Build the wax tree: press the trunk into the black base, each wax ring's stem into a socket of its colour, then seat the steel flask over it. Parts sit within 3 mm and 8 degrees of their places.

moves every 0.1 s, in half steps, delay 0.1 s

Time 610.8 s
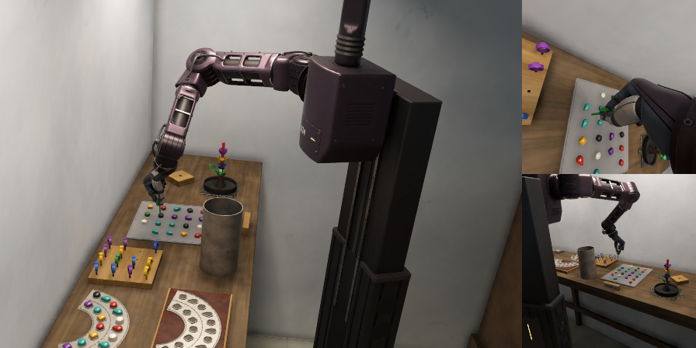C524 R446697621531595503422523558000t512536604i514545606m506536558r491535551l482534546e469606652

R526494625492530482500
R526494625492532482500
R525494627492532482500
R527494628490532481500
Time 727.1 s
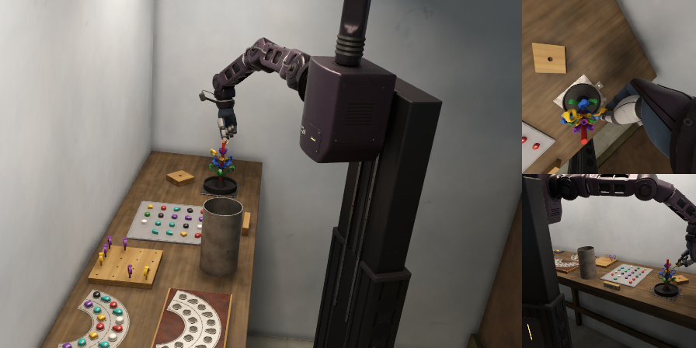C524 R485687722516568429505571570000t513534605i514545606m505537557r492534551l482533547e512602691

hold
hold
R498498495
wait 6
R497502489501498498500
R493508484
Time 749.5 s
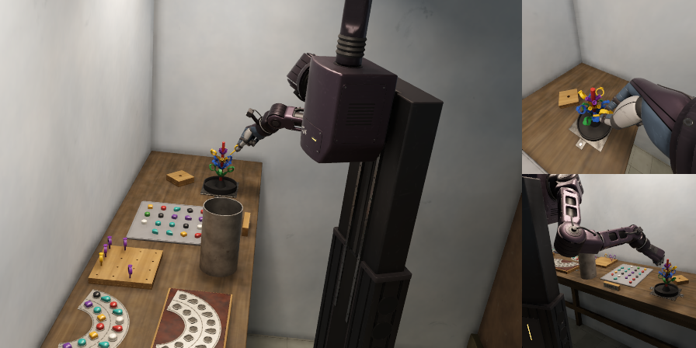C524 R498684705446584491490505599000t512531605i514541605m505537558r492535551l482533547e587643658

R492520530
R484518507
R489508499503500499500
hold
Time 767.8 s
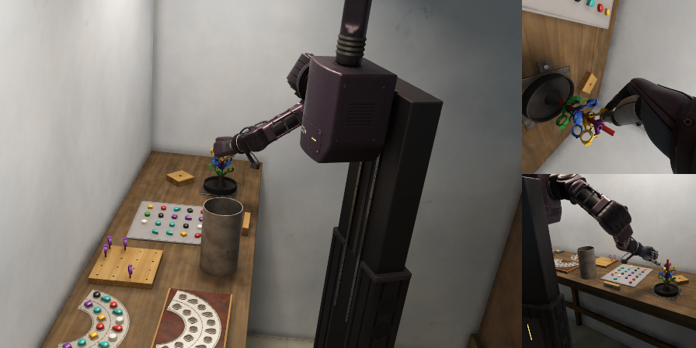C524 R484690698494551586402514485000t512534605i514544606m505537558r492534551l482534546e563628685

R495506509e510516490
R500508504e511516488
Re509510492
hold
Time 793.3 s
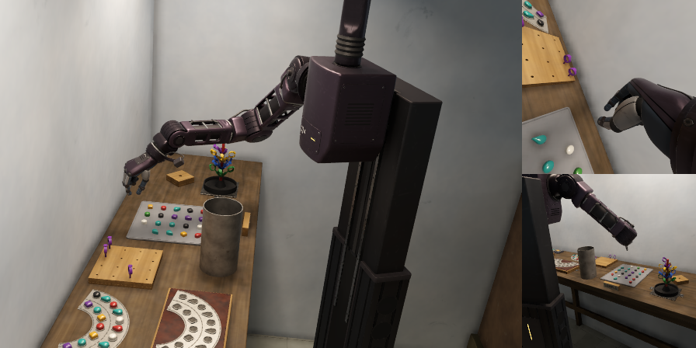C524 R424694617485598509413491452006t513526605i513552605m506537562r492534555l482533550e507654661

R470518375502510513500
R473524381502510513500
R477540398501508510500
R484554422502506508500
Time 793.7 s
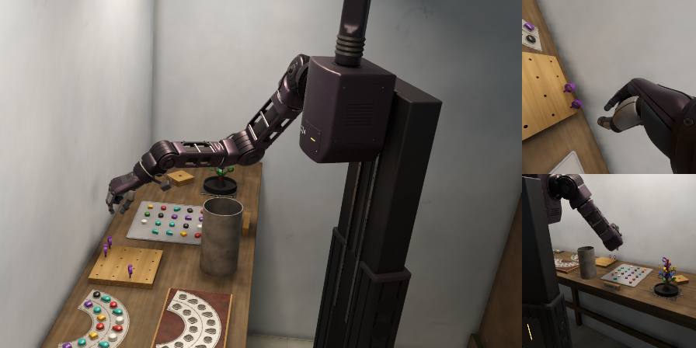C524 R419698597479597511411485456006t513526605i513552605m506537562r492534555l482533550e504661645

R494556458
R500544484
R501524498
R502510501
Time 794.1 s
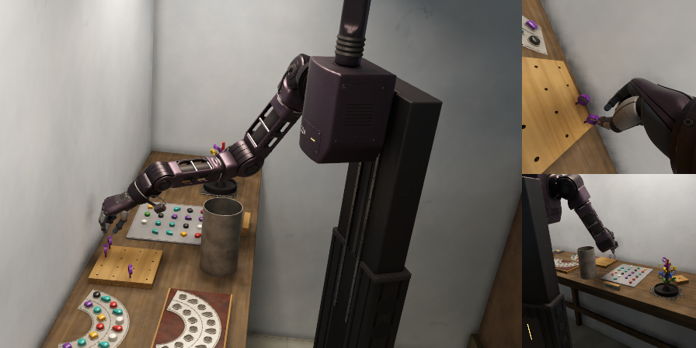C524 R417708590477596512411484458006t513526605i513552605m506537562r492534555l482533550e503664632

hold
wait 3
R503498499
hold
R503498499
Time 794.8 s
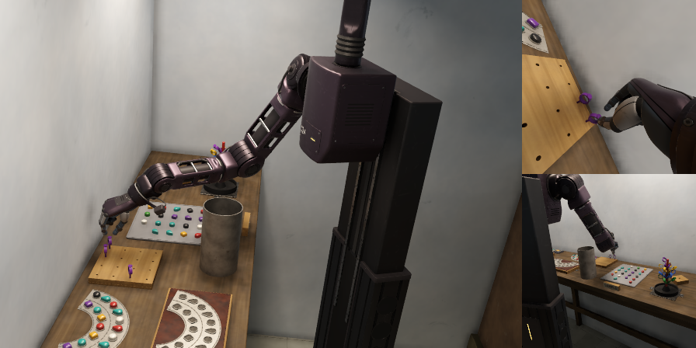C524 R417708590476596512411484458006t513526605i513552605m506537562r492534555l482533550e503664632

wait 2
R503514499t500496500i500504500
R501530498
R501540498
R501536498
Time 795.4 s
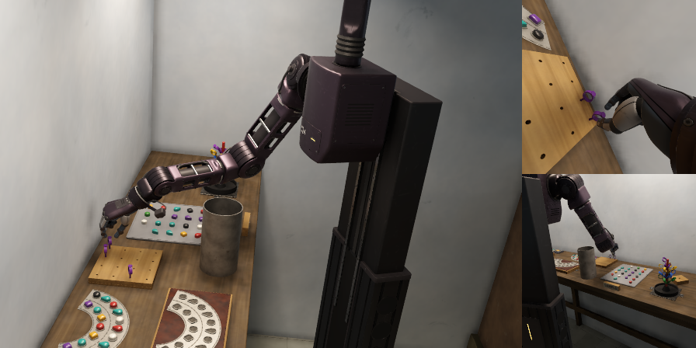C524 R417712590476596512411484458011t513523605i513555605m506537562r492534555l482533550e504665632

R501522498
hold
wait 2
Rt500507500i500496500
hold
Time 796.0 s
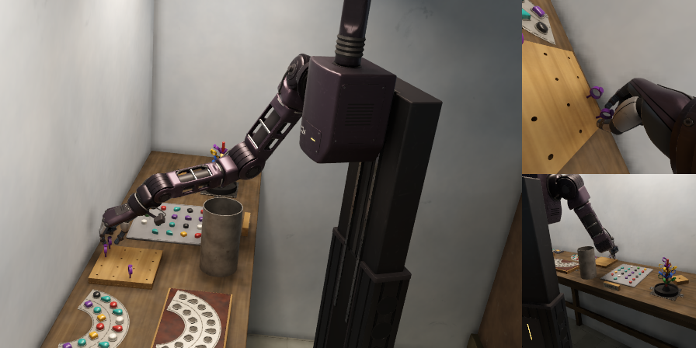C524 R417716590476596512411484458012t513522605i513556605m506537562r492534555l482533550e504665630

Rt500507500i500495500
Rt500506499i500495500
Rt500506500i500495500
Rt500505500i501495500
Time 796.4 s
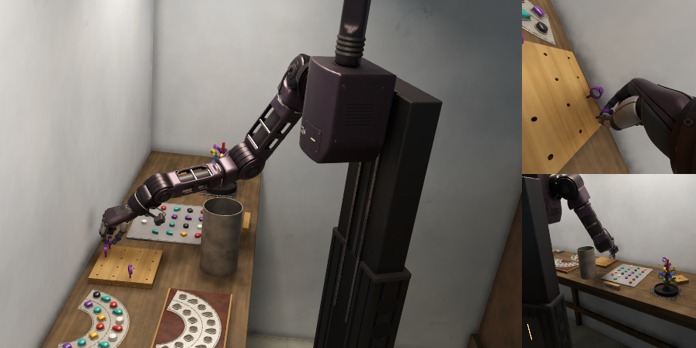C524 R417715590476596512411484458002t513530605i513551605m506537562r492534555l482533550e504665630

Rt500504500i501495500
Rt500504500i501495500
R501494498t500502499
R501482498t500506498i500495498m500500499r500500499l500500499
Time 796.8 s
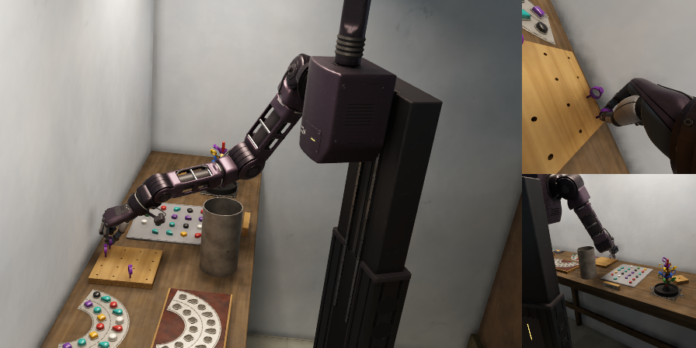C524 R417715590476596512411484458000t513535605i514546606m506537562r492534555l482533550e504665630

R503466499m500500497r500500498l500500498
R503452499t501508498i501494498r500500497
R502452501m500500497l501500498
R501458498l501500498
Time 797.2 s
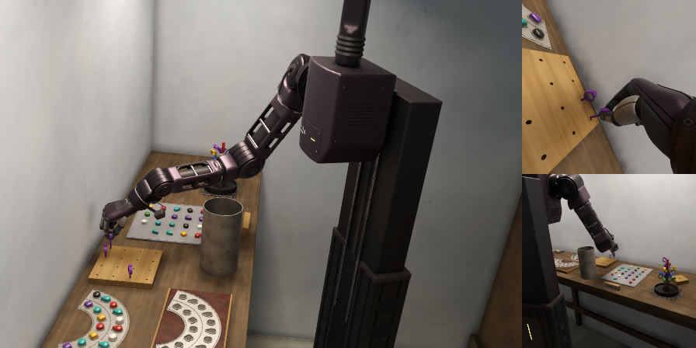C524 R417709590476596512411483458000t513536605i514545606m506537559r492534553l482533548e503664633

R501472498r499501499
Rm500500499l500501499
Rr500501499
hold
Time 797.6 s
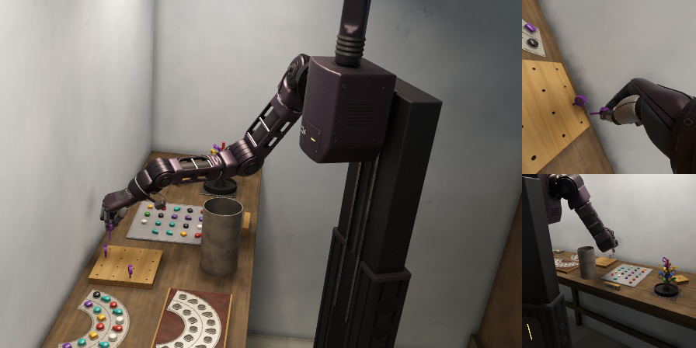C524 R417704590476596512411484458000t513536605i514545606m506537558r492534552l482534547e503664633

hold
R504480505
R511464513500502500500
R525454542501506498500
R540460568502510497500
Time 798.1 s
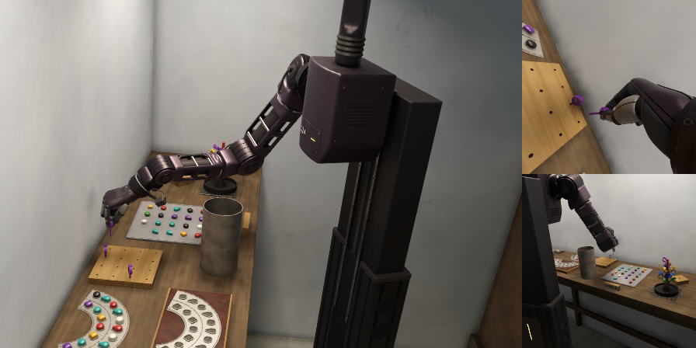C524 R418701591476596512411483458000t513536605i514545606m506537557r492535551l482534547e503664635

R552466591504510498500
R559472600504512498500
R560474605505512496500
R558474604503512495500
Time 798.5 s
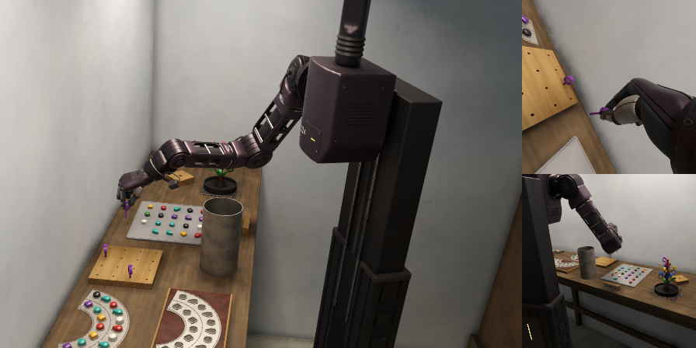C524 R427695606479597515408486464000t513536605i514545606m506537557r492535551l482534547e511663648

R556476605502512492500
R556478608500510491500
R553478610499508490500
R550478611499506490500
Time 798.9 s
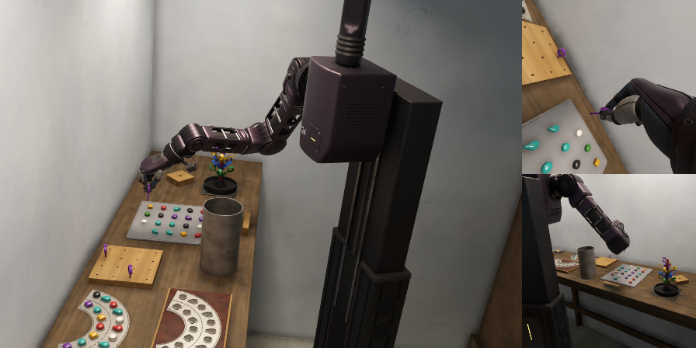C524 R438690627484597518405490471000t513536605i514545606m506537557r492535551l482534547e521657664

R546480609495506488500
R543480607494504485500
R542480609493502484500
R539480609491502483500
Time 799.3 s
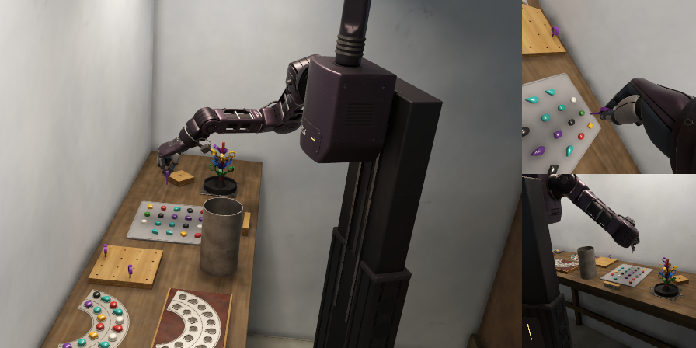C524 R447686648492599515403496474000t513536605i514545606m506537557r492535551l482534547e532644680

R537482610489502482500
R534482607489500482500
R534482607489500482500
R535482605489500482500
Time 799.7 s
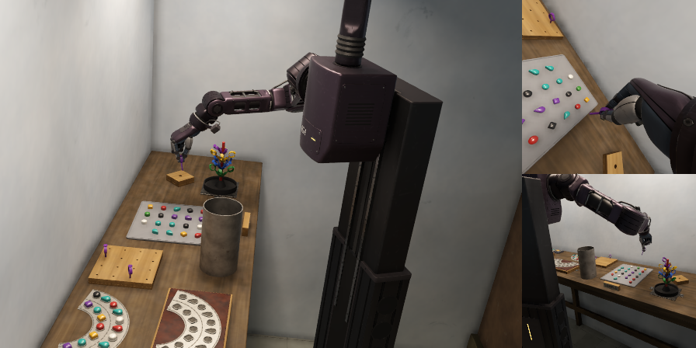C524 R455683669503600508403505475000t513536605i514545606m506537557r492535551l482534547e540630688

R535484605489500482500e514490503
R533484604489500482500e504506498
R532486601489500482500
R532486598489498482500
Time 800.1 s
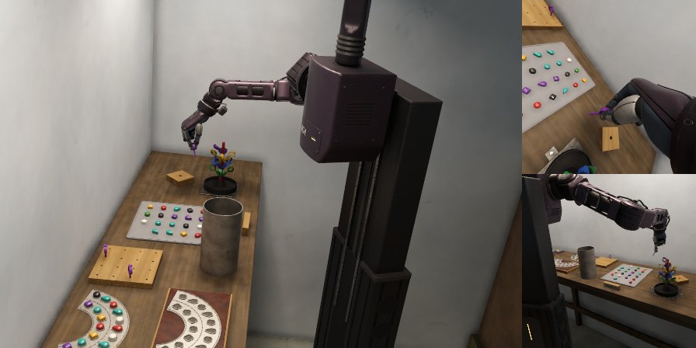C524 R462680689514599500404513474000t513536605i514545606m506537557r492535551l482534547e543627690

R533484597491498483500e472468514
R533486597491500483500e463464513
R534492590491500483500e455464511
R535498580490500485500e450470506
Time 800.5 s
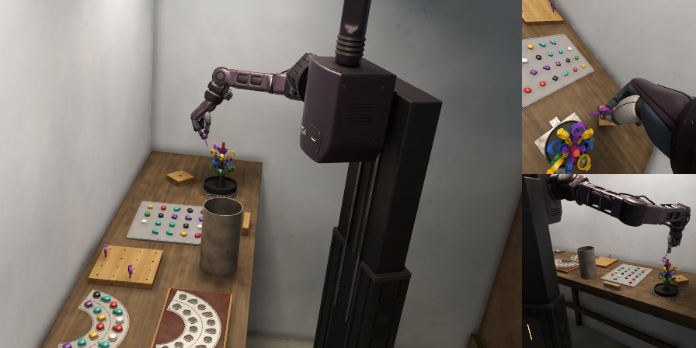C524 R469677708524597493406521472000t513536605i514545606m506537557r492535551l482534547e539623692

R532510545494500490500e471484502
R527518513
R517516494
R508508493
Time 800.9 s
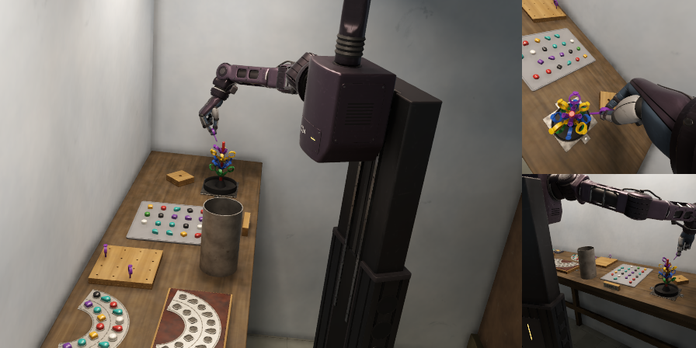C524 R475678718531594488408526471000t513536605i514545606m506537557r492535551l482534547e534619693

hold
hold
hold
hold
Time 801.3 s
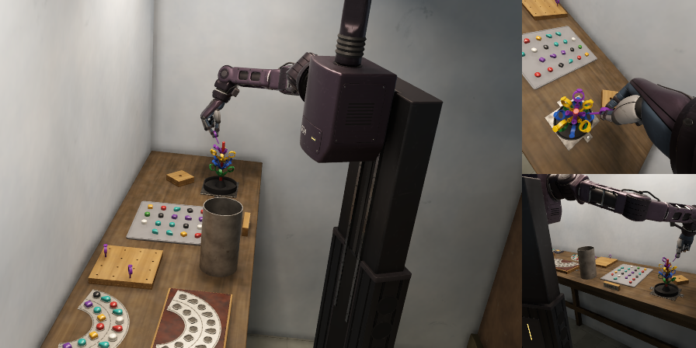C524 R476680718531594489408526471000t513536605i514545606m506537557r492535551l482534547e535620692

hold
R498498495
R498498495
R498498495
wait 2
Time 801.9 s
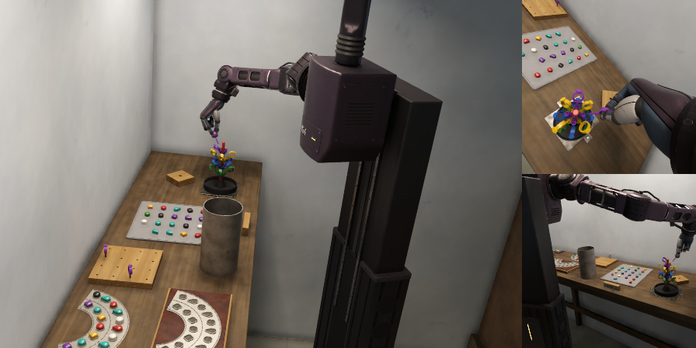C524 R476679718531594489408526471000t513536605i514545606m506537557r492535551l482534547e535620692

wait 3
R507502492
R513506489
R514510487
R508510491
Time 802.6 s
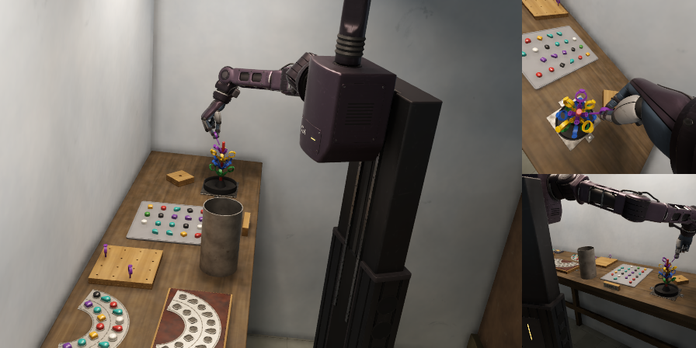C524 R477680717531594489408527471000t513536605i514545606m506537557r492535551l482534547e536621692

R502512492
R498514495
R502512492
R505506491
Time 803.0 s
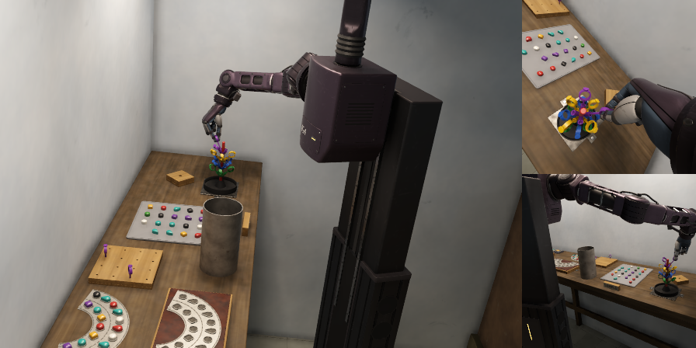C524 R478683716531594489408526471000t513536605i514545606m506537557r492535551l482534547e537622692

R507502492
R503500495
hold
hold
